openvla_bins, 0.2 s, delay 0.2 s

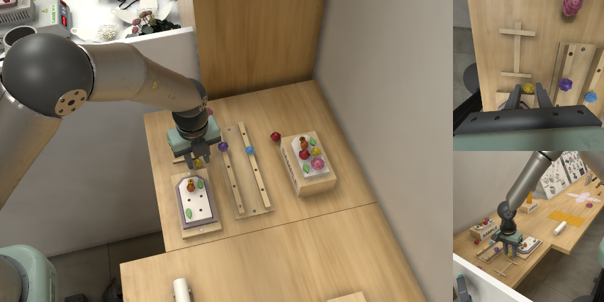R -68 22 1037, 4 57 82, 92 -34 20, 31. Camera 1684, -4 -57 -82

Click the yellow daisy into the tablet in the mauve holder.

128 128 128 128 128 128 23
